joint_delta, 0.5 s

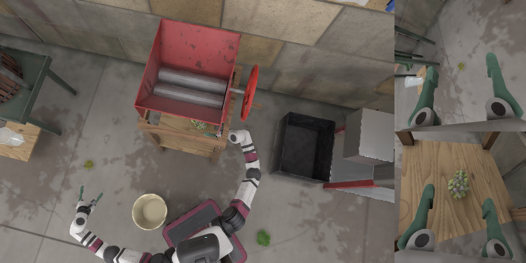R joints 26 58 65 -93 60 -43, 575 -409 383, 72 32 -61, 40 -92 -1, 100. L joints 38 53 48 -94 67 -93, 612 400 388, 68 -40 -62, -72 -52 -46, 100. Torso joints 132. Camera 268 -126 1916, 21 -12 -97, -53 -85 -1

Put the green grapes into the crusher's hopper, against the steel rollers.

R544416440439453472500 L500500499501500499500
